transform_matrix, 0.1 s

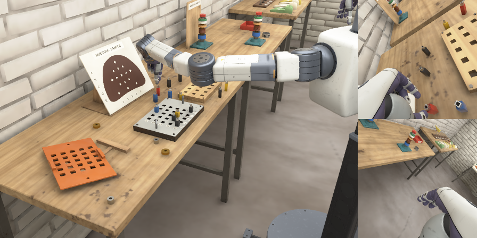R 398 -341 327, 0 0 -100, 88 -48 0, 96, tips 15 -12 123, 21 106 124, 4 106 125, -13 107 122, -28 104 102. L 659 497 81, -1 -1 -100, -78 62 0, 13, tips 15 -27 124, 15 -67 126, 6 -43 74, -10 -40 66, -22 -39 59. Base. Camera -732 1107 726, 77 -40 -49, -46 -89 0
right matrix: 0.476 0.880 0.002 0.398 0.880 -0.476 -0.001 -0.341 0.000 0.003 -1.000 0.327; gripper: 0.096; thumb: 0.015 -0.012 0.123; index: 0.021 0.106 0.124; middle: 0.004 0.106 0.125; ring: -0.013 0.107 0.122; little: -0.028 0.104 0.102
left matrix: -0.620 -0.784 -0.007 0.659 -0.784 0.620 -0.006 0.497 0.009 0.002 -1.000 0.081; gripper: 0.013; thumb: 0.015 -0.027 0.124; index: 0.015 -0.067 0.126; middle: 0.006 -0.043 0.074; ring: -0.010 -0.040 0.066; little: -0.022 -0.039 0.059
base: 0.000 0.000 0.000

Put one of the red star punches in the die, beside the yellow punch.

right matrix: 0.476 0.880 0.003 0.398 0.880 -0.476 0.000 -0.340 0.001 0.003 -1.000 0.328
left matrix: -0.630 -0.777 -0.003 0.659 -0.777 0.630 0.000 0.498 0.002 0.002 -1.000 0.072
